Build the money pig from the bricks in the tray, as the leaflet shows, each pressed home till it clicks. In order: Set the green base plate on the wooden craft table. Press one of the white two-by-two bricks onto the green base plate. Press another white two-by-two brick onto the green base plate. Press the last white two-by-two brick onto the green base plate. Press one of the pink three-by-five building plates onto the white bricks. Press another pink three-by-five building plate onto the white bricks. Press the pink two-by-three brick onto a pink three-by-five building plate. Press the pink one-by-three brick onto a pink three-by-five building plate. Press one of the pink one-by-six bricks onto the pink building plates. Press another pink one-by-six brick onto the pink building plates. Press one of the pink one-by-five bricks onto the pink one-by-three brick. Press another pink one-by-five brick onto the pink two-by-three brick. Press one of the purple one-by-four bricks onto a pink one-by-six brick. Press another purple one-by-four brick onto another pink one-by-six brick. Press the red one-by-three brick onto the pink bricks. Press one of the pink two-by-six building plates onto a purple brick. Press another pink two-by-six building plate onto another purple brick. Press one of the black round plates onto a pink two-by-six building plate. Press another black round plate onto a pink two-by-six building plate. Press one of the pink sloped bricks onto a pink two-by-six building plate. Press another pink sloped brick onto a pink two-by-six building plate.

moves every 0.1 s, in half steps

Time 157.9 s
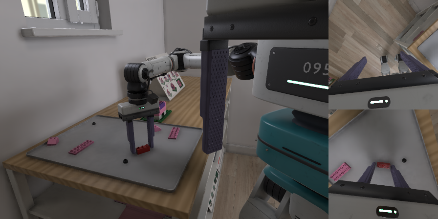C520 R479598409500600500413500450058e517530474 L524538292500600500451500587128e581496249

R500500500500498500460
R500500500500498500460
R500500500500500500460
R500500500500500500460
R500500500500500500490
R500500500500500500490
R500500500500500500490
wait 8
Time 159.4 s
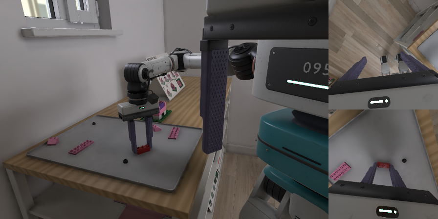C520 R479598409500600500414500449047e517530474 L524538292500600500451500587128e581496249

R502492517500506500500
R505482540500514500500
R508474558500518500500
R509472572500522500500
R512470588501524498500e570454538
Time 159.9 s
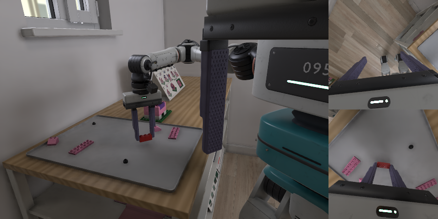C520 R481592424500600500407500463047e527522481 L524538292500600500451500587128e581496249

R512468595501524498500e578456536
R512466599500524500500
R512466599500522500500
R512468599501522498500
R512468599501524498500
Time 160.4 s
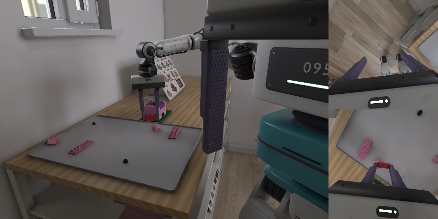C520 R484584449500600499402500483047e548510487 L524538292500600500451500587128e581496249

R514468600502524501500
R514470600502524501500e555486504
R514480600501524498500
R513492602501524498500
R511498604503524499500
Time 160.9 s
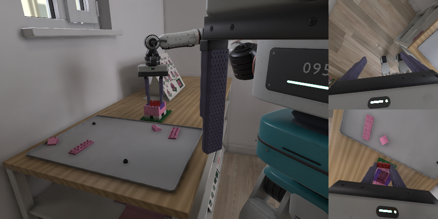C520 R488578480500600499400500508047e562506488 L524538292500600500451500587128e581496249

R513500602502522501500
R512504595502522501500
R510504587502524501500
R507506571503522499500e502506501
R507506555503520499500e499508502
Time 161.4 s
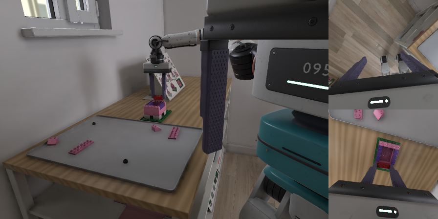C520 R492579503500600500404500529047e565506488 L524538292500600500451500587128e581496249

R506506538502516501500
R502506524502510501500
R500504512
R500502504
hold
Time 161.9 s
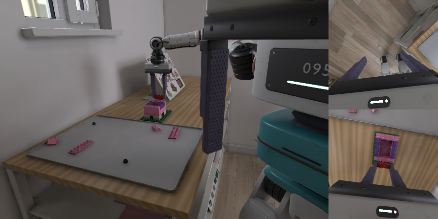C520 R492580508500600500406499535047e565506488 L524538292500600500451500587128e581496249

hold
R501508498
R500518500
R498522499
R498522496
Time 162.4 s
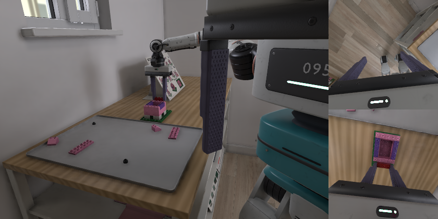C520 R492584507500600500406500535047e565507488 L524538292500600500451500587128e581496249

R499516497
R500512500
R500516500
R500522500
R500520500
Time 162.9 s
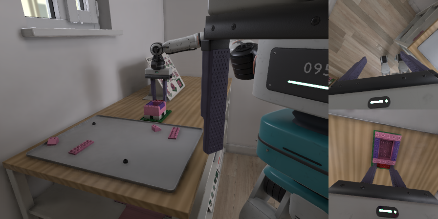C520 R492586507499600500406499535047e564507488 L524538291500600500452500587128e581496249

hold
R500510500
R500504500
hold
hold
R500500500500500500500
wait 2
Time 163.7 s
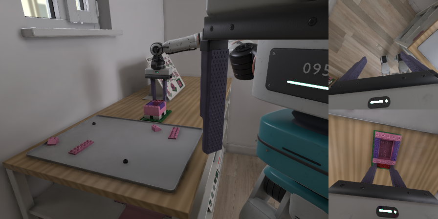C520 R492586507499600500406499535047e565507488 L524538292500600500451500587128e581496249

hold
R500500500500500500515
R500500500500500500507
hold
hold
hold
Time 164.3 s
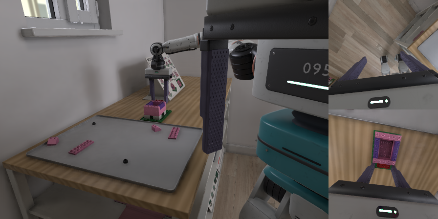C520 R492586507499600500406499535062e565507488 L524538292500600500451500587128e581496249

hold
hold
R500482500
R500462500
R501462487
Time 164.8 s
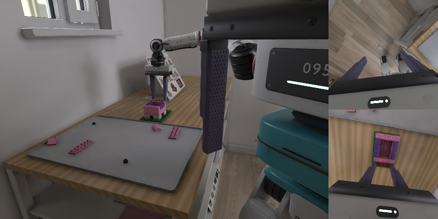C520 R492581507499600500407499535054e565506488 L524538292500600500451500587128e581496249

R502476469498498499500
R504488449498496499500
R504492433500494500500
R508494419e515492497
R511496409500496500500e513496498
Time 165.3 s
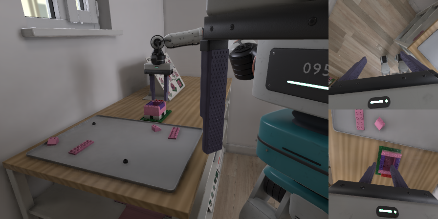C520 R493578489499600501405499532054e568503487 L524538292500600500451500587128e581496249

R515498407498496499500e510496499
R519500407498496499500e508494498
R524506407498494499500e505496499
R524514410498494499500
R527524414498496499500
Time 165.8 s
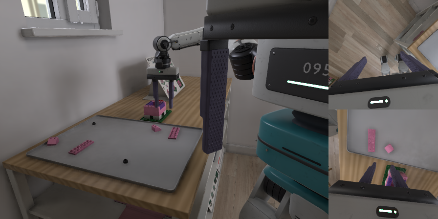C520 R499580464500600501404499527054e570502487 L524538292500600500451500587128e581496249

R530532416498496499500
R531532423498496499500
R530532432498494499500e486510504
R526530443
R521524456497496501500
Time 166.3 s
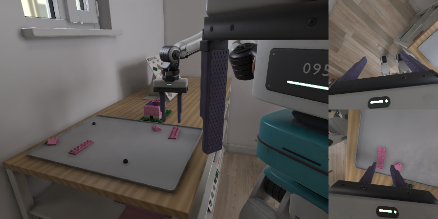C520 R507589445500600501403500524054e566503487 L524538292500600500451500587128e581496249

R514520471
R510516483498498499500
R505510491
hold
hold
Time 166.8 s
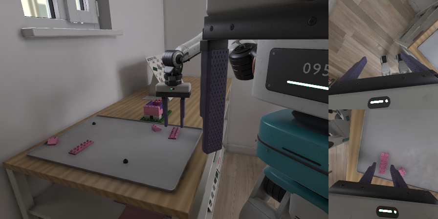C520 R509592442500600500402500522054e565503487 L524538292500600500451500587128e581496249

R499514502500500500488
R499528502
R498532499
R498530499
R500522500
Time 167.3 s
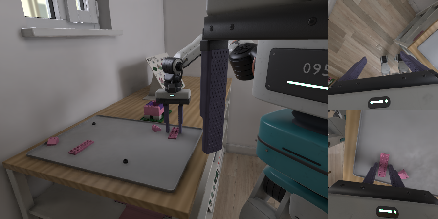C520 R508598442500600500402500522042e561503487 L524538292500600500451500587128e581496249

R500512500
hold
hold
hold
R500500500500500500460
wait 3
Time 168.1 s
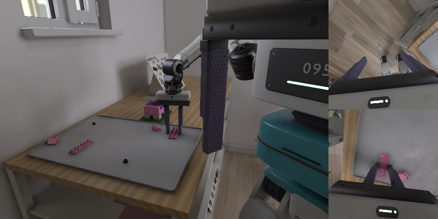C520 R508600442500600500402500522040e561503487 L524538292500600500451500587128e581496249

hold
hold
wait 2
R500476500
R499454502
R494454515
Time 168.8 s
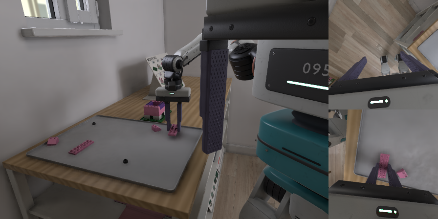C520 R508595442500600500402500522031e563503487 L524538292500600500451500587128e581496249

R486464529500502500500
R477464547500506500500e519504499
R470460564500506500500
R468456576500506500500
R467456585503508499500
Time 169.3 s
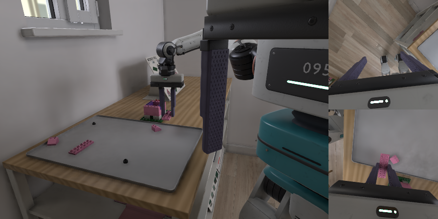C520 R502583456500600499404500526031e569502487 L524538292500600500451500587128e581496249

R466466591502506501500
R468480595502506501500
R472494592502506501500e492508502
R477504584503506499500e488512505
R483508569503506499500
